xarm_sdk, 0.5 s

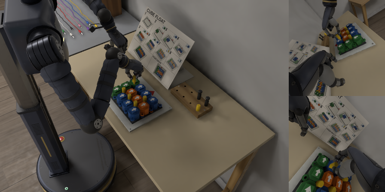R 420 -57 131, 1 0 -100, 96 29 1, 11, tips 15 34 124, 24 61 125, 6 60 125, -10 43 56, -22 42 51. L 385 139 128, 0 0 -100, -50 86 0, 41, tips 15 -8 125, 15 -85 125, 6 -43 74, -10 -40 66, -21 -39 60. Camera 187 -1048 1089, 19 65 -74, 96 -28 0
right.set_servo_cartesian([420.3, -57.4, 130.9, 179.6, -0.1, 106.9])
right.set_gripper_position(100)
right.move_thumb(15.2, 34.2, 123.6)
right.move_index(23.6, 60.9, 124.7)
right.move_middle(6.0, 60.1, 124.8)
right.move_ring(-9.9, 43.1, 55.8)
right.move_little(-21.7, 41.6, 50.8)
left.set_servo_cartesian([384.6, 138.6, 128.5, -179.9, 0.1, -149.9])
left.set_gripper_position(367)
left.move_thumb(15.4, -7.7, 124.6)
left.move_index(15.1, -85.1, 125.4)
left.move_middle(6.1, -43.2, 73.8)
left.move_ring(-9.8, -40.2, 65.9)
left.move_little(-21.4, -39.1, 59.6)

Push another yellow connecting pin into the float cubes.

right.set_servo_cartesian([414.8, -54.7, 129.8, 179.9, -0.3, 107.9])
right.set_gripper_position(0)
right.move_thumb(16.2, 47.2, 119.6)
right.move_index(22.6, 54.8, 122.7)
right.move_middle(6.0, 54.0, 122.8)
right.move_ring(-10.0, 43.4, 55.6)
right.move_little(-21.3, 41.6, 50.8)
left.set_servo_cartesian([385.1, 138.4, 128.2, -179.9, 0.1, -149.9])
left.move_thumb(15.4, -8.2, 124.6)
left.move_index(15.2, -84.8, 125.4)
left.move_middle(6.1, -43.2, 73.9)
left.move_ring(-9.9, -40.2, 65.3)
left.move_little(-21.2, -39.1, 59.6)
